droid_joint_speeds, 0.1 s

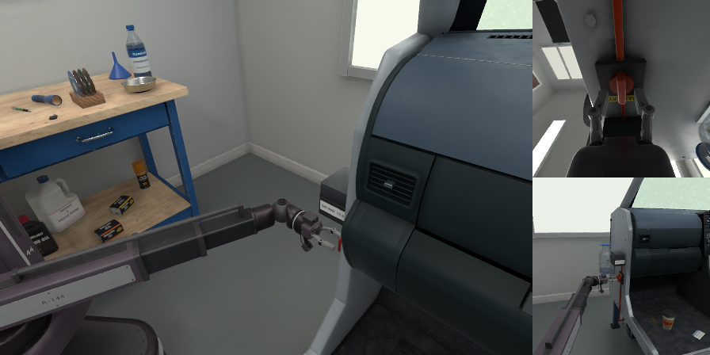R joints -29 138 131 -90 -69 -90, 853 242 686, 77 -64 0, 64 77 0, 36. Torso joints 185. Camera 759 -345 1270, -12 83 -54, 99 10 -5

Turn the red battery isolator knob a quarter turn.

[0.05, 0.006, 0.006, 0.01, 0.05, -0.01, 1.00, 0.000]
